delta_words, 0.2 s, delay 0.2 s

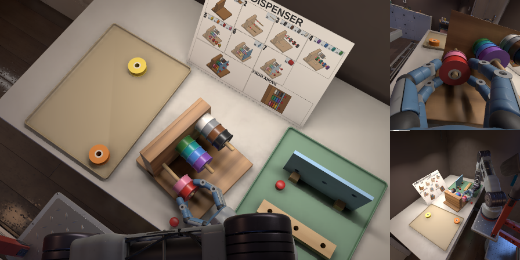R -18 1061 243, -67 14 73, 68 -28 68, 45, tips 19 -31 146, 18 30 146, -18 30 146, -18 -31 146. Base. Camera 1124, -1 93 37, 100 1 0

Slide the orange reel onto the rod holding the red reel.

R right 12 up 4 near 9 tipnear 1 open 20t499490500i500510500m500512500r500490500 B500500500
